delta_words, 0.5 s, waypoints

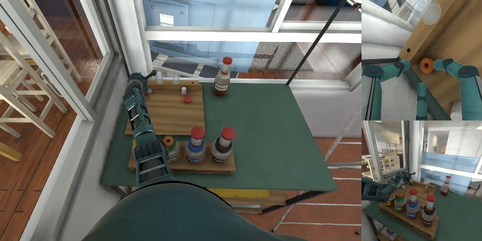R -202 639 651, -7 79 61, 9 61 -79, 50, tips 0 -33 152, 29 16 152, -29 17 152. Base. Head -8 55. Camera 714, 0 82 57, 100 0 0

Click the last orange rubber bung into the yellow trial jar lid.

R left 3 down 29 away 23 ccw 1 open 1t500500500i501500500m500500500 B500500500 E501500
